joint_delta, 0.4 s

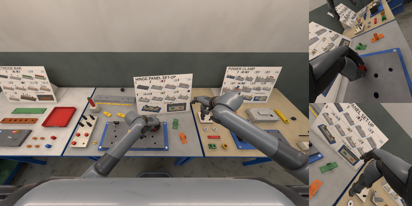R joints -4 65 -19 132 36 -59 34, 480 -265 191, 0 -1 -100, 97 26 0, 96, tips 17 -13 122, 29 106 123, 6 107 125, -18 107 121. L joints -2 16 -38 114 27 -65 -20, 413 -1 61, -3 -6 -100, -49 87 -4, 14, tips 17 -31 124, 25 -64 125, 6 -59 124, -14 -42 57. Torso joints 817. Base. Head 0 52. Camera 124 -1 715, 62 0 -79, 0 -100 0

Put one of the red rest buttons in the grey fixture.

R501500500499501500500500t500500500i500500500m500500500r500500500 L502498498492498503500487t501490497i499507498m500502499r500500500 B500500500
